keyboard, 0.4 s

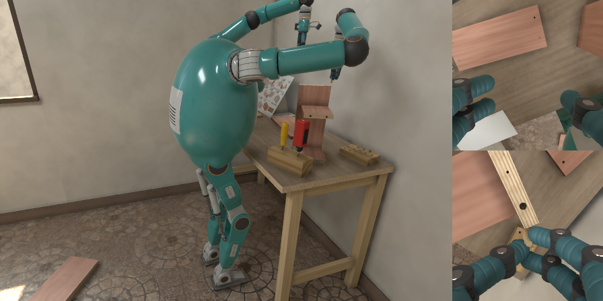R 478 198 1257, 1 99 14, 49 -12 86, 0, tips 0 -7 145, 12 9 147, -12 1 144. L 379 116 1482, 2 100 1, -17 1 -99, 57, tips 0 38 145, 12 -37 146, -12 -37 146. Base. Camera 1325, 0 41 91, 100 -1 0

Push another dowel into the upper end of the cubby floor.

R> a16 r2 w5 q5
